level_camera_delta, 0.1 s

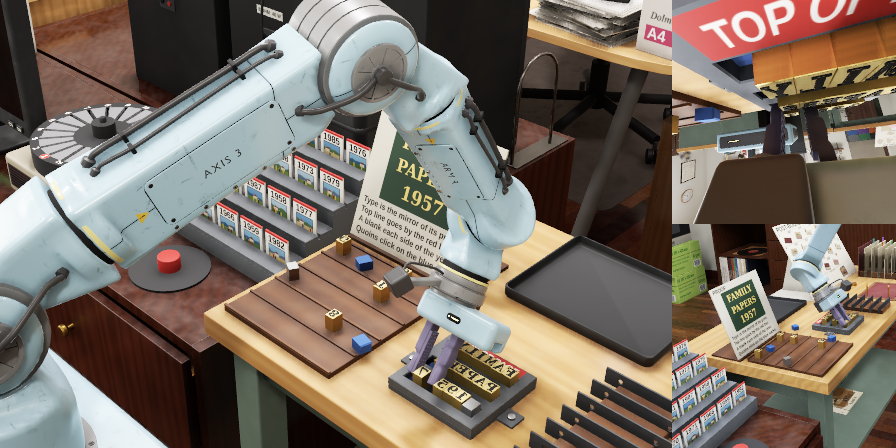R 95 745 892, -42 81 -41, 70 -1 -71, 20. Base. Camera 769, 0 53 85, 100 1 0

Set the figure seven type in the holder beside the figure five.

R500500500501500500509 B500500500
